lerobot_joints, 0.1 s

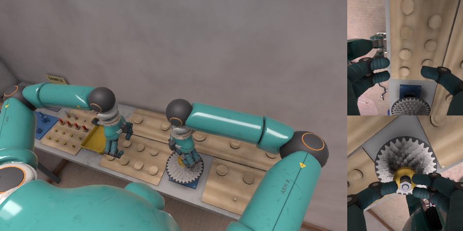R joints 87 43 -64 120 90 -96 -146, 339 -48 124, 0 2 -100, -49 -87 -2, 20, tips 0 -20 129, 12 18 130, -12 18 130. L joints 80 66 -57 135 -83 96 86, 309 172 140, -1 2 -100, 100 -1 -1, 45, tips 0 32 130, 12 -30 131, -12 -31 131. Torso joints 482. Base. Camera 13 -206 749, 59 31 -74, 36 -93 -10
{"right_j1.pos": 86.8, "right_j2.pos": 43.1, "right_j3.pos": -63.5, "right_j4.pos": 120.1, "right_j5.pos": 90.5, "right_j6.pos": -95.6, "right_j7.pos": -146.2, "right_grip.pos": 16, "right_thumb_x.pos": 0.0, "right_thumb_y.pos": -19.5, "right_thumb_z.pos": 129.2, "right_index_x.pos": 11.5, "right_index_y.pos": 17.8, "right_index_z.pos": 130.1, "right_middle_x.pos": -11.5, "right_middle_y.pos": 18.2, "right_middle_z.pos": 130.2, "left_j1.pos": 80.2, "left_j2.pos": 65.9, "left_j3.pos": -56.9, "left_j4.pos": 134.6, "left_j5.pos": -82.8, "left_j6.pos": 96.2, "left_j7.pos": 85.9, "left_grip.pos": 36, "left_thumb_x.pos": 0.0, "left_thumb_y.pos": 32.0, "left_thumb_z.pos": 129.5, "left_index_x.pos": 11.5, "left_index_y.pos": -30.1, "left_index_z.pos": 130.6, "left_middle_x.pos": -11.5, "left_middle_y.pos": -30.5, "left_middle_z.pos": 130.9, "t1.pos": 481.8, "forward.pos": 0.0, "left.pos": 0.0, "turn_left.pos": 0.0}

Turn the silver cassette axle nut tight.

{"right_j1.pos": 86.8, "right_j2.pos": 43.0, "right_j3.pos": -63.6, "right_j4.pos": 120.1, "right_j5.pos": 90.5, "right_j6.pos": -95.5, "right_j7.pos": -147.5, "right_grip.pos": 16, "right_thumb_x.pos": 0.0, "right_thumb_y.pos": -19.5, "right_thumb_z.pos": 129.2, "right_index_x.pos": 11.5, "right_index_y.pos": 17.9, "right_index_z.pos": 130.0, "right_middle_x.pos": -11.5, "right_middle_y.pos": 18.0, "right_middle_z.pos": 130.1, "left_j1.pos": 80.2, "left_j2.pos": 65.9, "left_j3.pos": -56.9, "left_j4.pos": 134.5, "left_j5.pos": -82.8, "left_j6.pos": 96.2, "left_j7.pos": 85.9, "left_grip.pos": 36, "left_thumb_x.pos": 0.0, "left_thumb_y.pos": 32.7, "left_thumb_z.pos": 129.6, "left_index_x.pos": 11.5, "left_index_y.pos": -30.9, "left_index_z.pos": 130.6, "left_middle_x.pos": -11.5, "left_middle_y.pos": -30.6, "left_middle_z.pos": 130.8, "t1.pos": 481.8, "forward.pos": 0.1, "left.pos": -0.2, "turn_left.pos": 0.0}
